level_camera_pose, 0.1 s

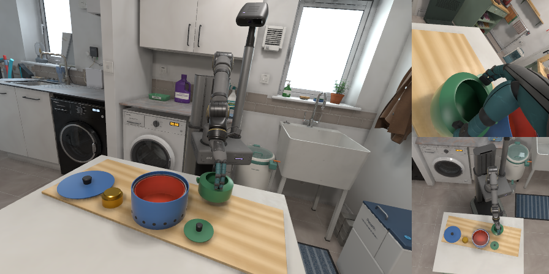R 74 318 548, 0 100 0, 4 0 -100, 81, tips 12 -16 100, 18 95 100, 4 95 102. Camera 422, 4 33 94, 99 -12 0
R519579387500600500504500400081t500500500i500500500m500500500

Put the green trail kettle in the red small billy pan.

R516567386t500512503i500492503m500495501
